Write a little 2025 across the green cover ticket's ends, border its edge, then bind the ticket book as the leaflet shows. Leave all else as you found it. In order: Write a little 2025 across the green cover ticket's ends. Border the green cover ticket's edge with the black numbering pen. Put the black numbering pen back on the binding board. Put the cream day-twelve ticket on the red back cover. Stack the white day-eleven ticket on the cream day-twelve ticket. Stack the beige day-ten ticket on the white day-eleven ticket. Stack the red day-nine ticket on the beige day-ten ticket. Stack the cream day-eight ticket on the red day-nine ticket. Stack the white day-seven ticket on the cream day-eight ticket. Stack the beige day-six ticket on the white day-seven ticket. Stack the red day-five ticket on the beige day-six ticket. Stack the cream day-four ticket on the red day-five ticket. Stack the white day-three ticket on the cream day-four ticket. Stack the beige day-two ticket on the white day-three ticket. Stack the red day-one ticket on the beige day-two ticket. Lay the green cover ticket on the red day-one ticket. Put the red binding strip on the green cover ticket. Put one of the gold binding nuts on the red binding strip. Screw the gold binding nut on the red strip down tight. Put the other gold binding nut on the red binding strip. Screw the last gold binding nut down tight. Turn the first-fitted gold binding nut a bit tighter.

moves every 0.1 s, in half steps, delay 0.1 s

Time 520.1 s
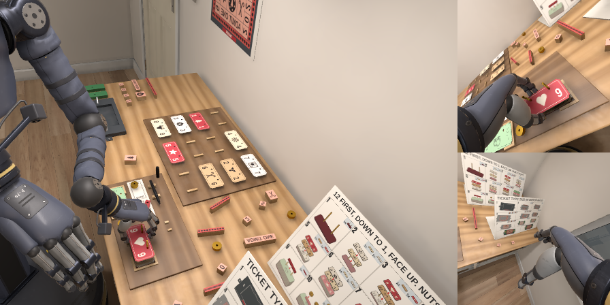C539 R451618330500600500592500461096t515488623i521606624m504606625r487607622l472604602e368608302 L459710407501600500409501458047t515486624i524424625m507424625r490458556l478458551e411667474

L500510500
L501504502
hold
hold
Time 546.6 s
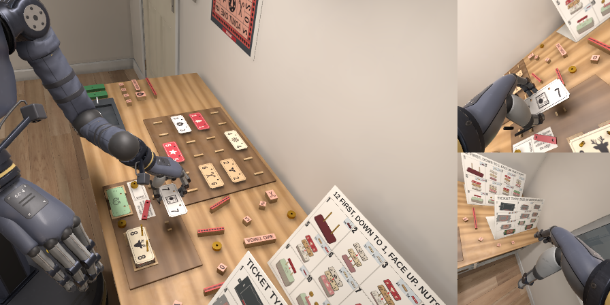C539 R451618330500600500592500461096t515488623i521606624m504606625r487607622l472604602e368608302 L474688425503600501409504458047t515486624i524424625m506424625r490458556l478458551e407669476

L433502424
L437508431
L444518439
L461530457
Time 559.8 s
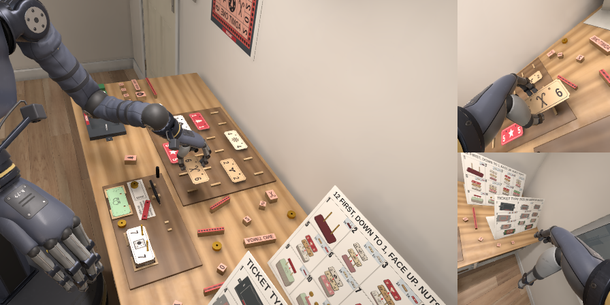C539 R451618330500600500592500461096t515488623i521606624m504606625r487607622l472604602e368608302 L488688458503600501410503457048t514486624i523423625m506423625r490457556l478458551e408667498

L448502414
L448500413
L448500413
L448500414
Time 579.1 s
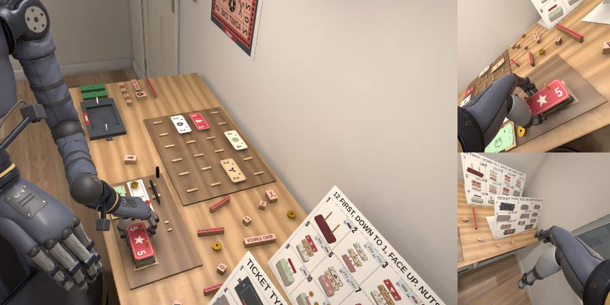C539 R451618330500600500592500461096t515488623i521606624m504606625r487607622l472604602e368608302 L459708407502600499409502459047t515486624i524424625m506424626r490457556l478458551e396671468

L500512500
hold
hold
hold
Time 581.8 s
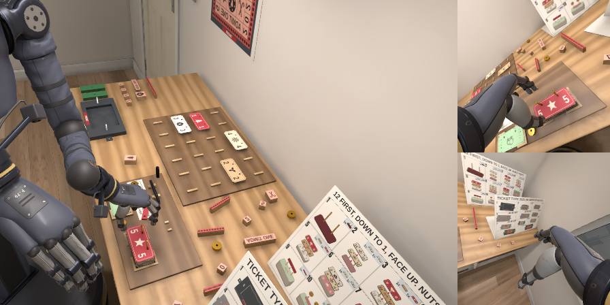C539 R451618330500600500592500461096t515488623i521606624m504606625r487607622l472604602e368608302 L460692409503600499409502458061t515491624i524415625m506415626r490460566l479461559e401670469

L546482588
L550496593e517498570
L551500594e515496573
L551500594e510492571
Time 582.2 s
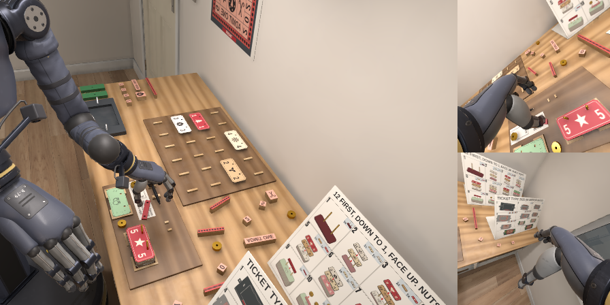C539 R451618330500600500592500461096t515488623i521606624m504606625r487607622l472604602e368608302 L470688429502600499409502458061t515491624i524415625m506415626r490460566l479461559e404670483

L548500593e508490569
L549500595
L549500595502500499500
L551500594
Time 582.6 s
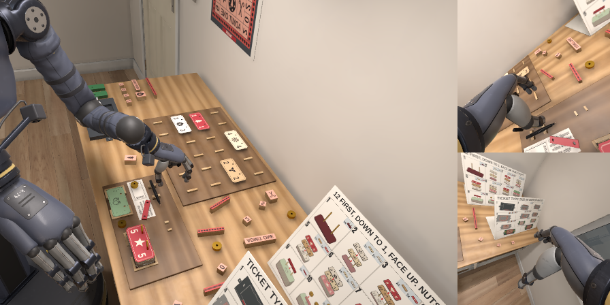C539 R451618330500600500592500461096t515488623i521606624m504606625r487607622l472604602e368608302 L481688449502600499409502458061t515491624i524415625m506415626r490460566l479461559e406667498

L551498594
L548498593501498497500e506478559
L548500593
L551500594
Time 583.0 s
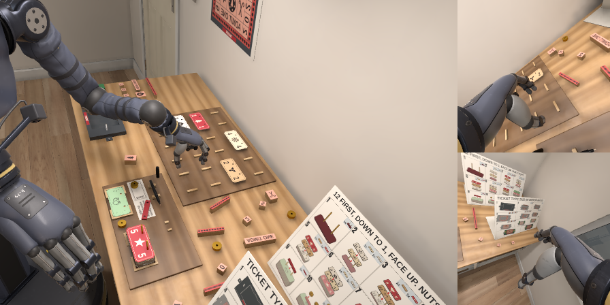C539 R451618330500600500592500461096t515488623i521606624m504606625r487607622l472604602e368608302 L491688470503600500409503458061t515491624i524415625m506415626r490460566l479461559e407663510

L549500595
L549500595
L548500593502500499500
L550498593
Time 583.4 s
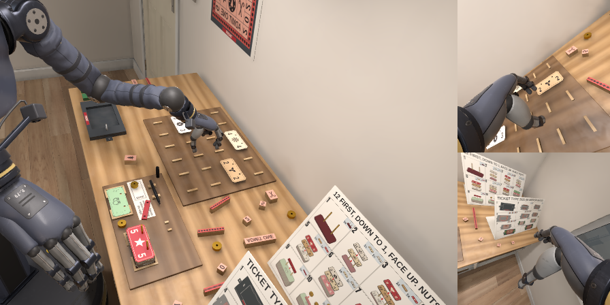C539 R451618330500600500592500461096t515488623i521606624m504606625r487607622l472604602e368608302 L502688491503600500409503458061t515491624i524415625m506415626r490460566l479461559e409657519

L551498594e518468534
L549500595e520468531
L549500595e521470524
L550500593502498499500e526470518
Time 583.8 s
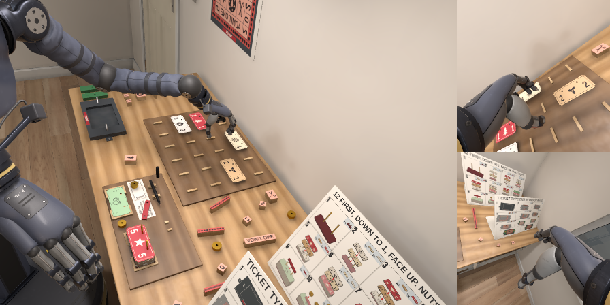C539 R451618330500600500592500461096t515488623i521606624m504606625r487607622l472604602e368608302 L513688512503600500409503458061t515491624i524415625m506415626r490460566l479461559e413651525

L547502591
L545510586
L539526573
L528544554
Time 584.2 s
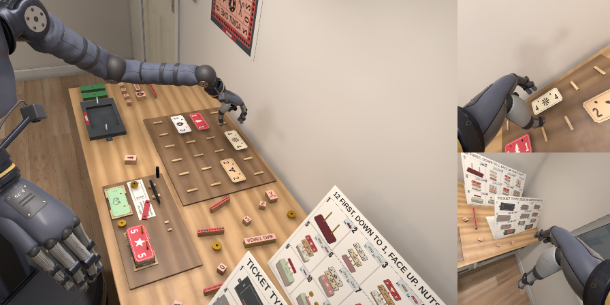C539 R451618330500600500592500461096t515488623i521606624m504606625r487607622l472604602e368608302 L524690531503600501410503457061t515491624i524415625m506415626r490460566l479461559e420645527

L515558529
L505564509
L502560499
L501546496
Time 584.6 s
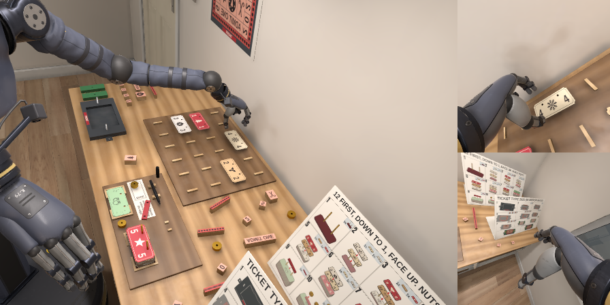C539 R451618330500600500592500461096t515488623i521606624m504606625r487607622l472604602e368608302 L526702537503600501410503457061t515491624i524415625m506415626r490460566l479461559e423646522

L499524498
hold
hold
hold
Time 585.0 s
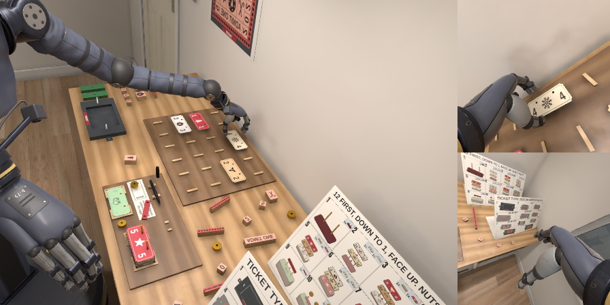C539 R451618330500600500592500461096t515488623i521606624m504606625r487607622l472604602e368608302 L527707537503600501410503457061t515491624i524415625m506415626r490460566l479461559e424646521

hold
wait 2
L498516501
L496530501
L497532499
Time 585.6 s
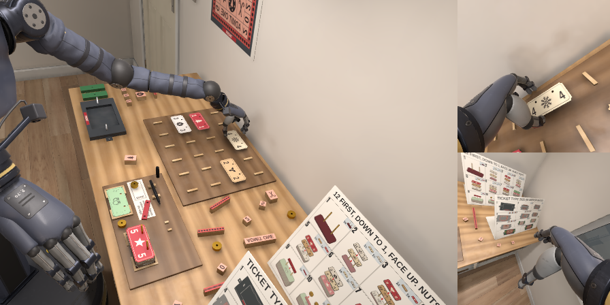C539 R451618330500600500592500461096t515488623i521606624m504606625r487607622l472604602e368608302 L526710537503600501410503457061t515491624i524415625m506415626r490460566l479461559e424647520

L500526500
L500518500
hold
Lt501499500
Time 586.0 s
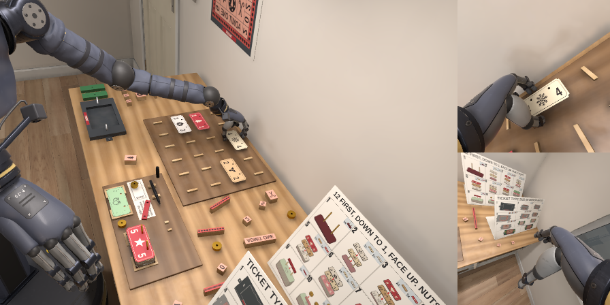C539 R451618330500600500592500461096t515488623i521606624m504606625r487607622l472604602e368608302 L526714537503600501410503457061t514491624i524415625m506415626r490460566l479461559e425647519

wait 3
Lt501491500i499509500m500509499
Lt500487500i499512500m500512499
Li500512500m500512500
Lt500501500i500501500m501500500
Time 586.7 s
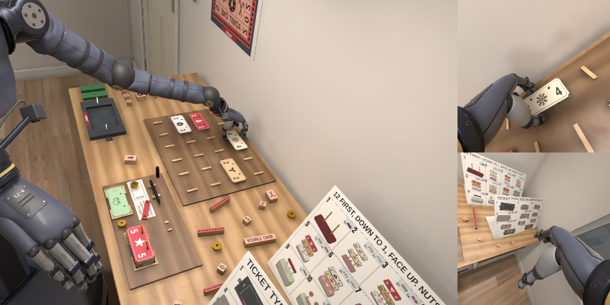C539 R451618330500600500592500461096t515488623i521606624m504606625r487607622l472604602e368608302 L526714537503600501410503457048t515487624i524423626m506423625r490460566l479461559e425647519

Lt501495499i500501499m500500499
L500502500t501490499i499503499m500503498r500500497l500499498
Lt501487499i499505500m499505499l501500497
Li499505500r500500497l501500497
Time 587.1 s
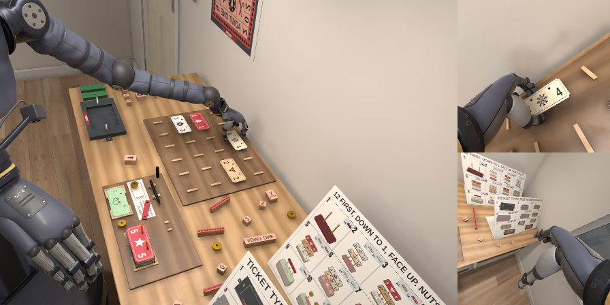C539 R451618330500600500592500461096t515488623i521606624m504606625r487607622l472604602e368608302 L526714537503600501410503457048t515486624i524423625m506423625r490459564l479461558e425647519

Lt501487499i500507499m500506499r500500497l501499498
Lr500500497l500500498
Ll500500498
Lr500500497l500500498
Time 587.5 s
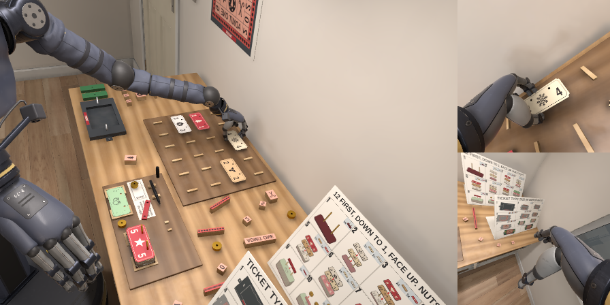C539 R451618330500600500592500461096t515488623i521606624m504606625r487607622l472604602e368608302 L526714537503600501410503457047t515486624i524423625m506423625r490460561l479461555e425647519

hold
L500490500r500499497l500499498
L500470500
L501442502
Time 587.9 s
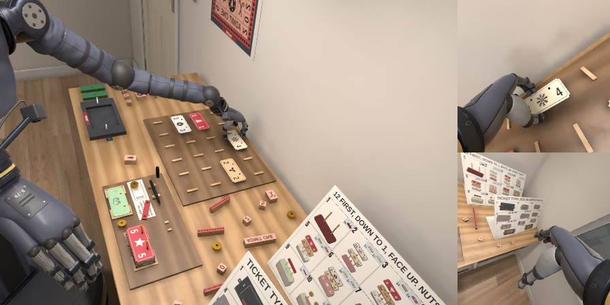C539 R451618330500600500592500461096t515488623i521606624m504606625r487607622l472604602e368608302 L526711537503600501410503457047t515486624i524423625m506423625r491459558l479460552e424647520

L500416500r499499499l500499499
L493406486
L480412461
L467436437r500499499l500499499
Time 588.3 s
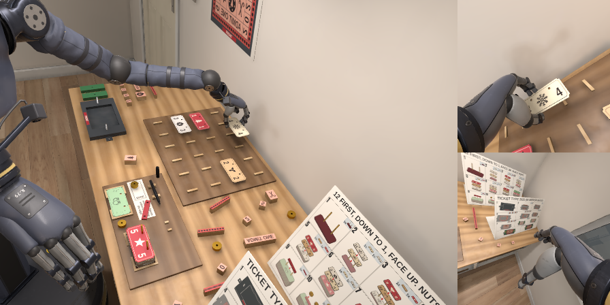C539 R451618330500600500592500461096t515488623i521606624m504606625r487607622l472604602e368608302 L524692533503600502410504457047t515486624i524423625m506423625r490458557l478459552e420646526

L456468418
L450492407
L449500404e473526489
L450502401
